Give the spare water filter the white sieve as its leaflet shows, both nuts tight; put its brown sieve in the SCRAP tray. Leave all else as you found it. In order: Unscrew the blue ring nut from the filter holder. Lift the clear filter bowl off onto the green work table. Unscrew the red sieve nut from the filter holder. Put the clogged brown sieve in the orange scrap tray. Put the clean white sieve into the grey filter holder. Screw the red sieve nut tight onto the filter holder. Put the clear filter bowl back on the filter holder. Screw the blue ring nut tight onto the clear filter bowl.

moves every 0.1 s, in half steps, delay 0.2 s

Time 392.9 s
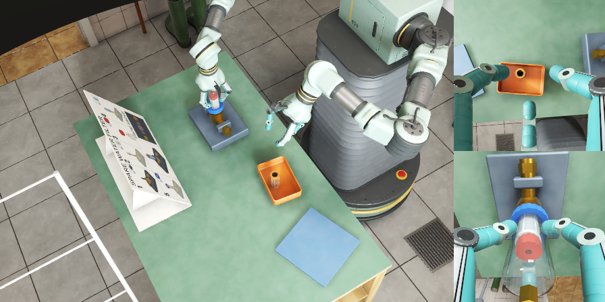C558 R458861534500600500400500504036t500474646i522513646m476513646e485793599 L511836479451584477425472561056t500536646i531482647m469482646e592797447

R501512502
hold
R501502504501500502500
R501500504
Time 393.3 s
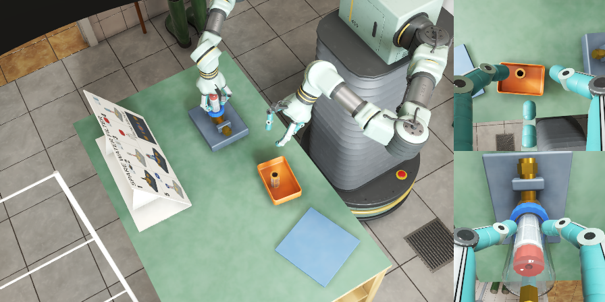C558 R459865533500600500400500504036t500474646i522513646m476513646e484794599 L511836479451584477425472561056t500536646i531482647m469482646e592797447

hold
hold
Rt500511496i488492495m513491494
Rt500501500i499500500m501500500
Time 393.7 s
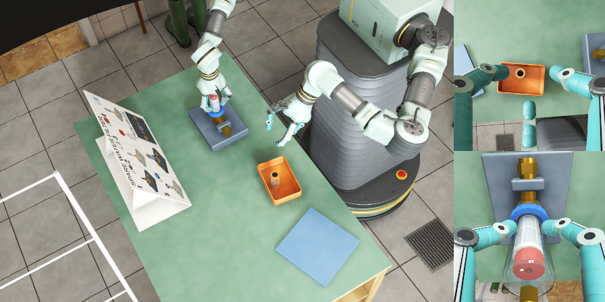C558 R459865533500600500400500504036t500474646i522513646m476513646e484795599 L511836479451584477425472560056t500536646i531482647m469482646e592797447

Rt500499500i501501500m499501500
Rt500498500i502502500m498501500
Rt500497500i503502500m497501500
R502498503t500496500i504503500m496502500
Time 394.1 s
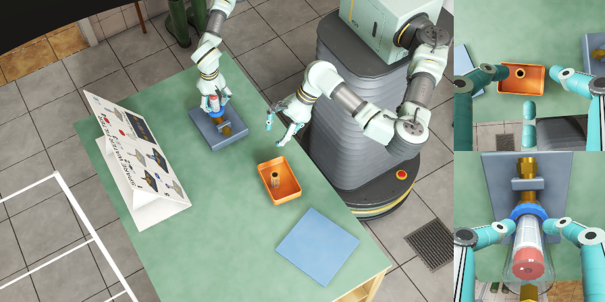C558 R458865534500600500400500504041t500472647i524513646m474514647e484795599 L511836479451584477425472561056t500536646i531482647m469482646e592797447

Rt500495500
Rt500497500i503502500m498502500
hold
hold
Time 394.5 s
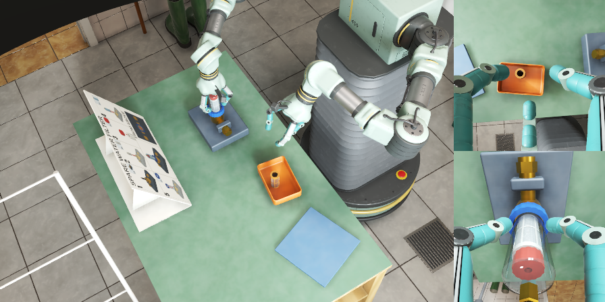C558 R458865534500600500400500504051t500466647i529516646m471516647e484795599 L511836479451584477425472561056t500536646i531482647m469482646e592797447

R502498503500494500500
R502500503500480500500
R501502502500456500500
R501504502500432500500
R501504502500424500500
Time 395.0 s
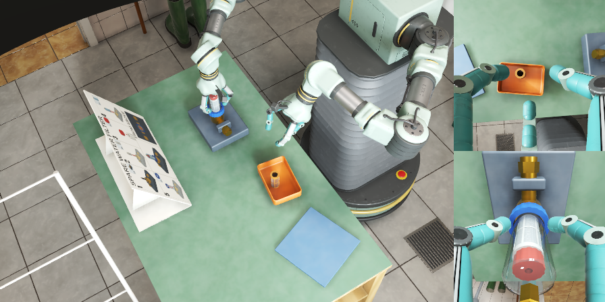C558 R458866534500600500400500494051t500466647i529517646m471516647e484795599 L511836479451584477425472561056t500536646i531482647m469482646e592797447

R501504502498434501500
R501502502498456501500
R502500503500478500500
hold
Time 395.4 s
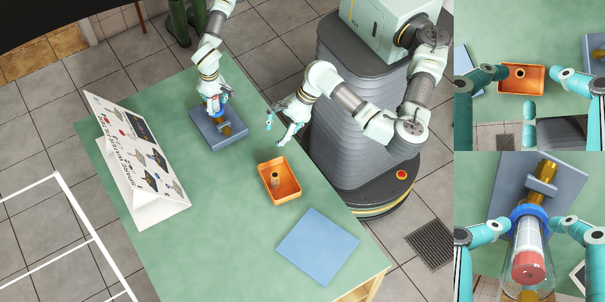C558 R458867533499600500410499457051t500466647i529517646m471517647e484794599 L511836479451584477425472561056t500536646i531482647m469482646e592797447

R502498503500498500500
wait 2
R502500503t500502500i498499500m502499500
R502508503t500506499i493496499m507496498
R504518502t500502500i498499500m502499500
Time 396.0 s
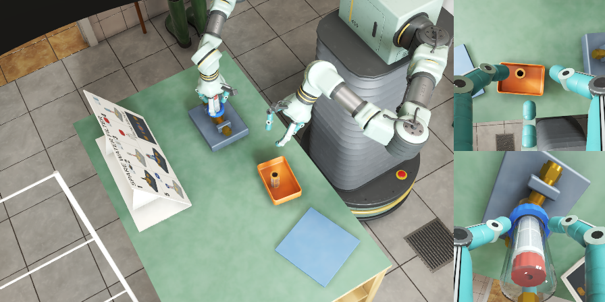C558 R458867534499600500412499453051t500467647i529517646m471516647e484795599 L511836479451584477425472561056t500536646i531482647m469482646e592797447

R504522502t500507498i492495497m509495497
R501518502500506500500t500498501i502501501m498501501
R502518503500536500500m498502501
R502514503499572498500i504503502m496503502
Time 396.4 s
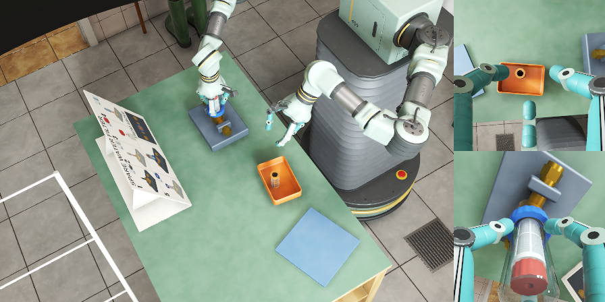C558 R458869533499600500411499454040t500471646i524514645m476513645e484796599 L511836479451584477425472561056t500536646i531482647m469482646e592797447

R502512503500600497500i505503502
R501510502500612497500t500497501i506504503m495504503
R501510502500616497500t500497501
R502508503500616500500i506505503m494503503
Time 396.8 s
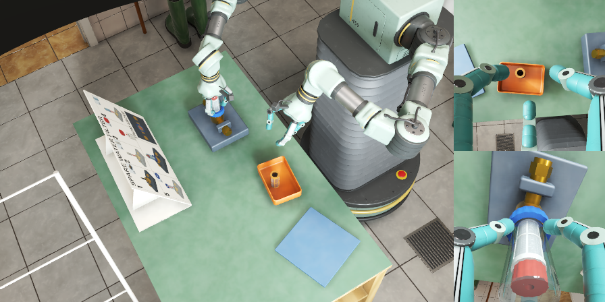C558 R459869534499600500400499491041t500470646i524513645m476514645e484797598 L511836479451584477425472561056t500536646i531482647m469482646e592797447

R502510503500618500500
R502510503500616500500t500501500i503503501m493502503
R504508505497616500500i499499499
R504508505497616500500i497498499m492501503
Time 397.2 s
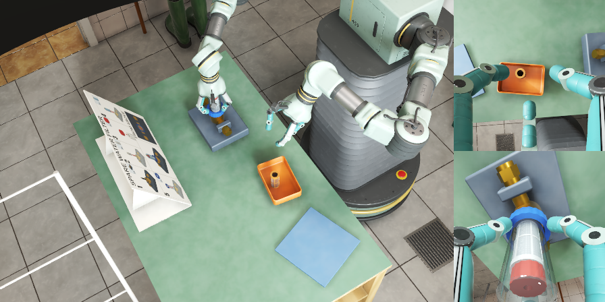C558 R458869533499600501416499554048t500468647i530518648m475516646e484797598 L511836479451584477425472561056t500536646i531482647m469482646e592797447

R504508505497618500500
R502508503497618500500
R502508503497618500500m491501503
R502506503498616501500
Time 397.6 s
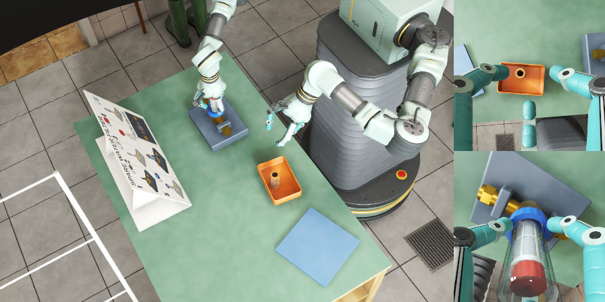C558 R458869533500600500467499594046t500469647i528516647m475516646e484799599 L511836479451584477425472561056t500536646i531482647m469482646e592797447

R502506503498616501500m490501503
R504506502498616501500
R504506502498616501500
R504506502500616500500
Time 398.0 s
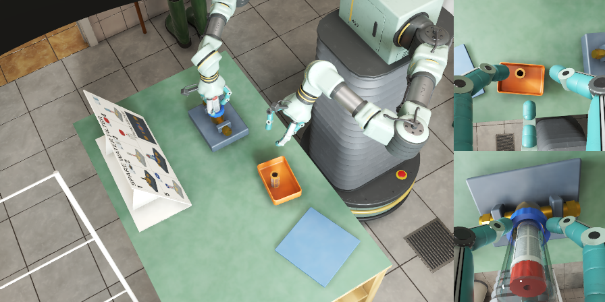C558 R458868534500600500532500595046t500469647i527516647m474516646e484800599 L511836479451584477425472561056t500536646i531482647m469482646e592797447

R503506500500616500500m490501503
R503504500500618500500
R503504500498618501500
R504504502500618500500m491502502
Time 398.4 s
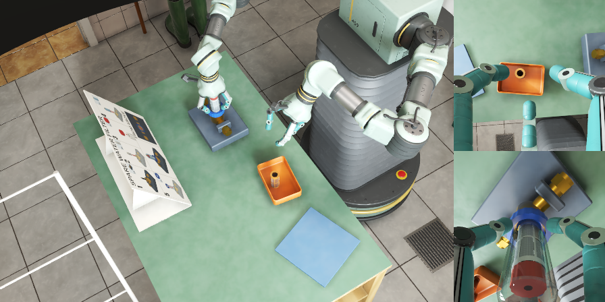C558 R458868534500600500583500555047t500469647i527516647m473515647e483802600 L511836479451584477425472561056t500536646i531482647m469482646e592797447

R503500500501616502500m502500499
R503500500500616500500i499501500m507499498
R504502499498616501500
R503502500498616501500i498502500m505499499
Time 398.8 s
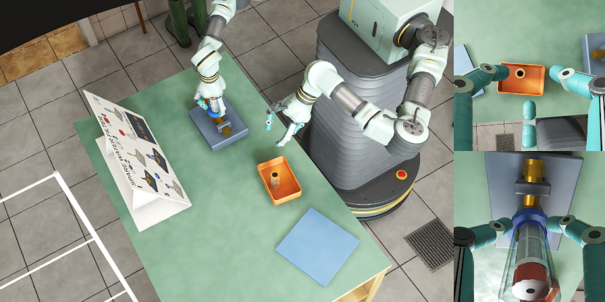C558 R458869534500600500600500491051t500469647i528514647m467517649e483804600 L511836479451584477425472561056t500536646i531482647m469482646e592797447

R504502502498616501500m503499499
R501502502500616500500i497502500m503500499
R501502502500616500500i497503500m503500499
R501502502500616500500t500500499i496503500m503500499
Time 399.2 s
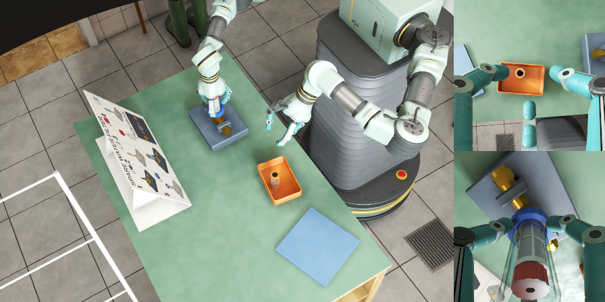C558 R459869534500600500573500432048t500469647i529514647m471516647e483806600 L511836479451584477425472561056t500536646i531482647m469482646e592797447

R503504500498616501500
R501504502498616501500
R501504502498616501500i497502500
R500504503500616500500m501499500
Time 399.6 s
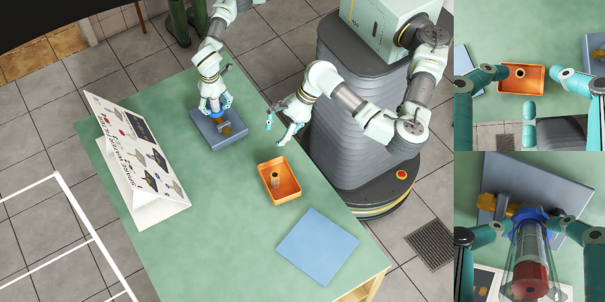C558 R459869533500600500516500401046t500469646i527516646m474516646e483809600 L511836479451584477425472561056t500536646i531482647m469482646e592797447

R500504503500616500500
R501504502500610500500t500500501m500499500
R502504503500580500500
R502504503i499501500
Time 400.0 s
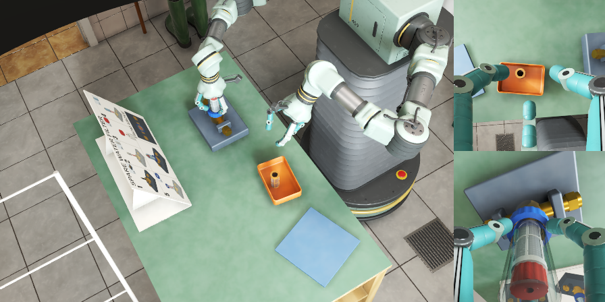C558 R459869533500600500452500412046t500469646i526516646m474516646e483812600 L511836479451584477425472561056t500536646i531482647m469482646e592797447

hold
Rm499499500
Ri500499501m499499501
Ri501499501
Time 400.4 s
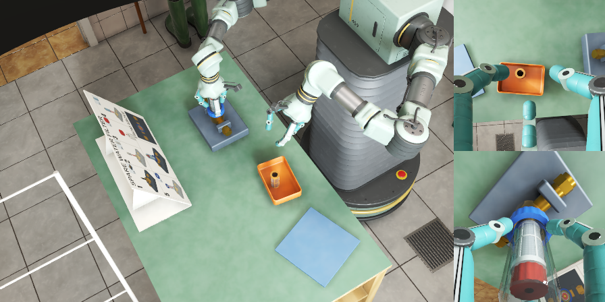C558 R459869533500600500430500428046t500469647i525517646m474516646e483812600 L511836479451584477425472561056t500536646i531482647m469482646e592797447

R501494502t500497500i504500501m496501501
R502490503t500496500
R502488503500474500500i505501500m495501500
R502488503500430500500m498501500
R501492502501388502500t500501500i501500500m500501500
R501494502501366502500t500501500
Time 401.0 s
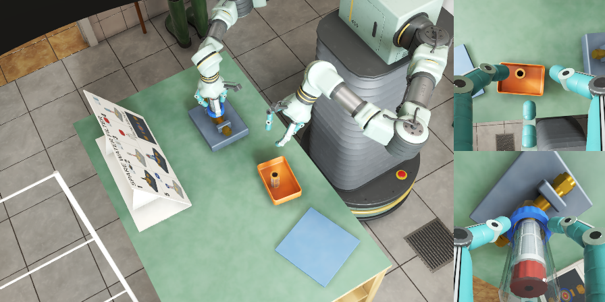C558 R458868533500600500440500420053t500465647i530517647m469517647e483811600 L510836479451584477425472561056t500536646i531482647m469482646e592797447

R501496502500358500500m501500500
R502496503500356500500
R502498503500354500500
R502496503500354500500
